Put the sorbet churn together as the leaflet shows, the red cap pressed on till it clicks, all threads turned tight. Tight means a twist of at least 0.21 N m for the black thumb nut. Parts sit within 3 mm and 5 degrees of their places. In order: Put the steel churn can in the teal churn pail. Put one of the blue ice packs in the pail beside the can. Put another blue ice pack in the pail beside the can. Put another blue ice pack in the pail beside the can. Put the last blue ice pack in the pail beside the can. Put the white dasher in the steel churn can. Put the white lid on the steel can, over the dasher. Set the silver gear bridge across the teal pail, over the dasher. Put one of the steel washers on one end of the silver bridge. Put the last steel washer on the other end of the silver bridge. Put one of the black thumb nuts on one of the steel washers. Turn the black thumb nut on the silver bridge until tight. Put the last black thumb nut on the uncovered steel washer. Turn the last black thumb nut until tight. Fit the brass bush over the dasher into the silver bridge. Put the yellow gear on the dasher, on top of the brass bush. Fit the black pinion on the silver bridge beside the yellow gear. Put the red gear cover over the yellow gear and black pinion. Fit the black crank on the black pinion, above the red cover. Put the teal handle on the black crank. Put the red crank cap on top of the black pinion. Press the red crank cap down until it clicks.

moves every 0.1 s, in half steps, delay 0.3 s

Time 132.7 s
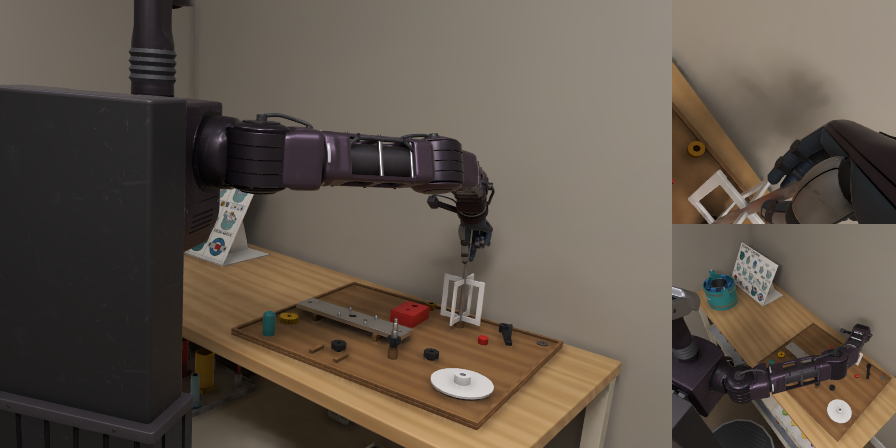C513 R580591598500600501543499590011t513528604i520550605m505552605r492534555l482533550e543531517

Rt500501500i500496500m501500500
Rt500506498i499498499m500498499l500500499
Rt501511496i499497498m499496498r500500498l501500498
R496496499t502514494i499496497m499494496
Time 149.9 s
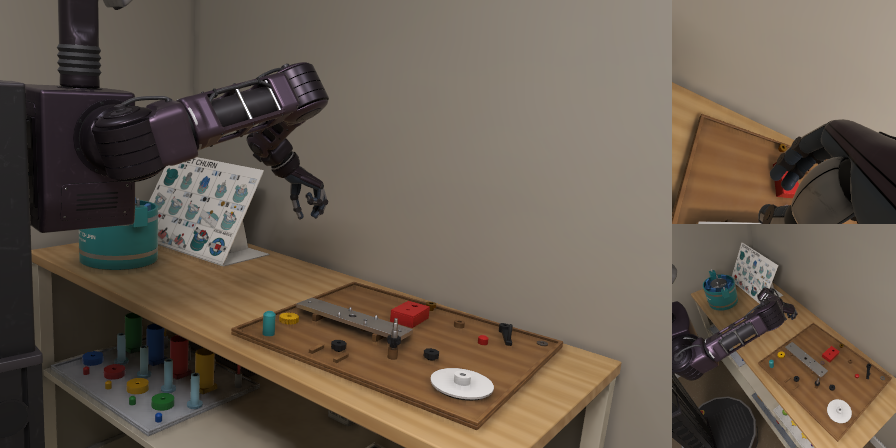C513 R489575609508600502591492540020t512523604i520556605m505556605r492534555l482533550e483506539

R561530428502514502500
R576538411501518504500e546512431
R587544399499520504500e546512421
R589546395500520502500e542518418
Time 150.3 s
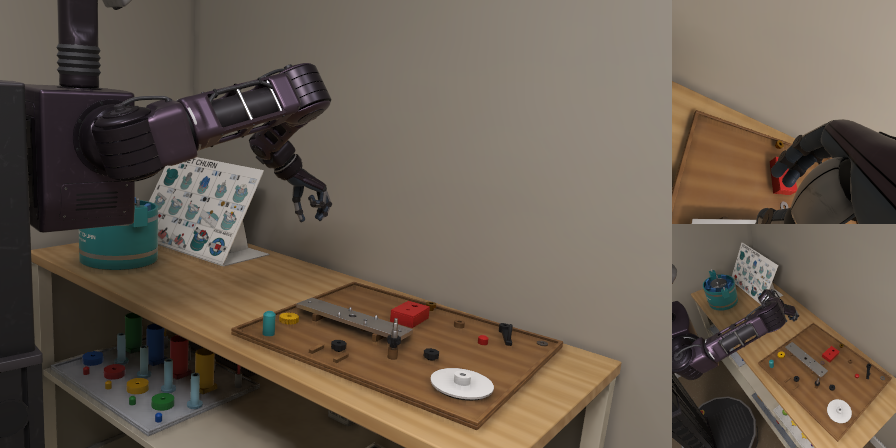C513 R494577604508600502592492537035t512515605i520564605m505564605r492534555l482533550e488507533

R587546395500522502500e539522416
R590546393500522502500e535528415
R590544393500522502500e531542410
R589546395500520502500e526550405
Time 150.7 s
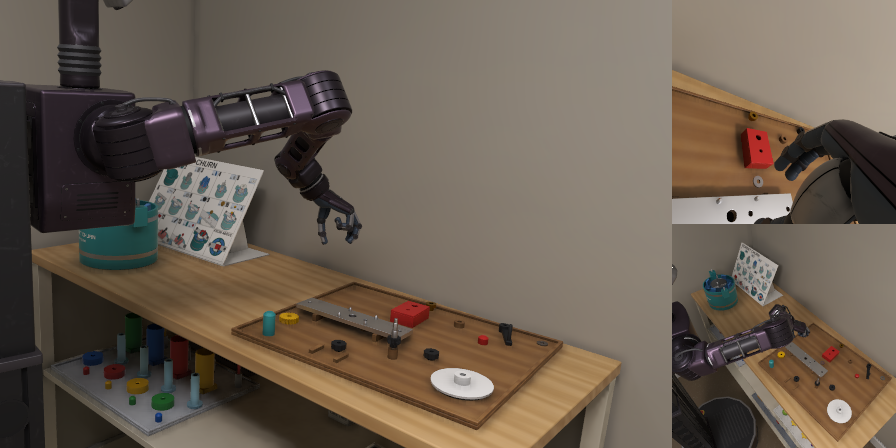C513 R511586585506600501597494525042t512512604i520567605m505567605r492534555l482533550e497511517

R589546395500520502500e520560408
R589544395500522502500e511556410
R590546393500522502500e505552422
R590546393500522502500
